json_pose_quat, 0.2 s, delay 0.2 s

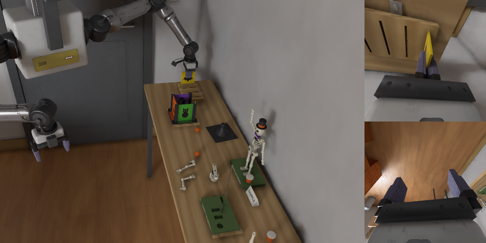R 579 -203 268, 0 0 -100, 0 100 0, 94. L 144 739 87, 0 0 -100, -93 37 0, 3. Base. Camera 1575 -401 1166, -62 49 -62, 57 82 7
{"right": {"position": [0.579, -0.203, 0.268], "rotation": [0.000, 0.000, 1.000, 0.000], "gripper": 0.094}, "left": {"position": [0.144, 0.739, 0.087], "rotation": [0.001, 0.560, -0.829, 0.000], "gripper": 0.003}, "base": [0.000, 0.000, 0.000]}

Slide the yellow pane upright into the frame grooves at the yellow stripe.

{"right": {"position": [0.578, -0.203, 0.268]}, "left": {"position": [0.153, 0.733, 0.141], "rotation": [0.000, 0.546, -0.838, 0.000], "gripper": 0.000}}
